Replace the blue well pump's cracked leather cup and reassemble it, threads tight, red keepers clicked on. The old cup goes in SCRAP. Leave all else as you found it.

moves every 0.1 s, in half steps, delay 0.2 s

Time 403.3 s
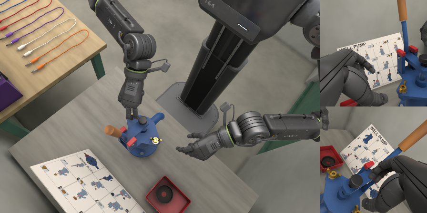C567 R495661319514598489464494407046t511510604i521568605m506571605r492535551l481533546e462624413 L536663289450581531568515572030t512490605i512431606m505463562r491467555l482467550e649634301

R450496574477526469500
R450496574477528469500r500500502l500500501 L504494499504500501500
R450496574477528469500l500500501
R452498573477526469500l500500501
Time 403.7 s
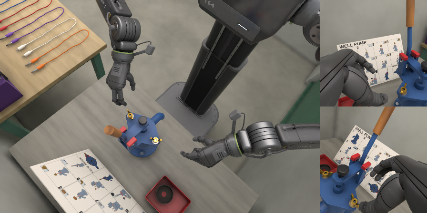C567 R487660330528592473449491415050t512508604i520571605m506571605r492533554l482533547e463620434 L538660287451579537568509572030t512490605i512431606m505463562r491467555l482467550e650628297

R453498569479526472500r500501501l500500501
R461498560482522474500l500500501
R471498546487516481500l500500502
R482498529492510488500r500500501
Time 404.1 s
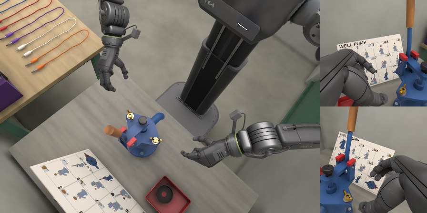C567 R479660341537583458435490424050t512508604i520571605m506571605r492534555l482533549e465611450 L538660287450578537568509572030t512490605i512431606m505463562r491467555l482467550e650628297

hold
hold
hold
R502500502 L502498500
